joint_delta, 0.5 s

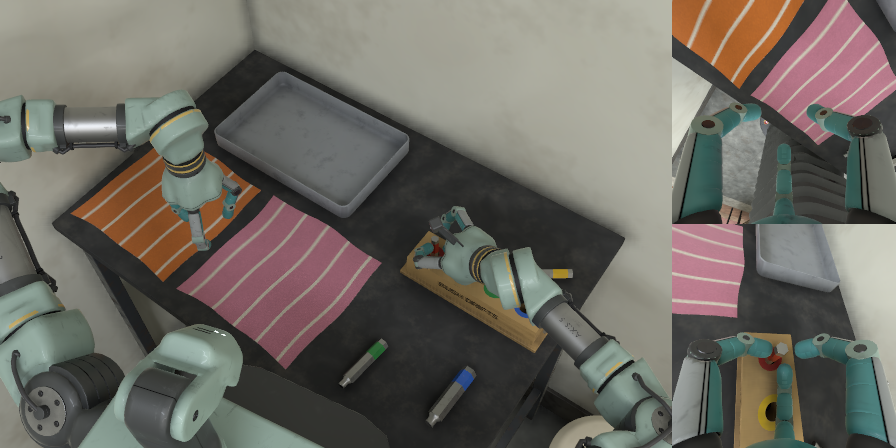R joints 73 40 -82 103 -122 44 -89, 593 -37 79, 44 66 -60, 82 -57 -3, 26, tips 0 -23 132, 18 11 132, -15 10 131. L joints 130 56 -124 119 -101 97 -4, 409 298 168, 0 0 -100, 87 -50 0, 60, tips 0 38 147, 33 -19 147, -33 -19 147. Torso joints 304. Base. Camera -111 -266 1153, 50 31 -81, 46 -89 -5

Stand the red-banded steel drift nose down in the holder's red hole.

R503503501502505503499511t500499500i502501500m487505503 L499499500499500500500501t500500500i500500500m500500500 B500500500
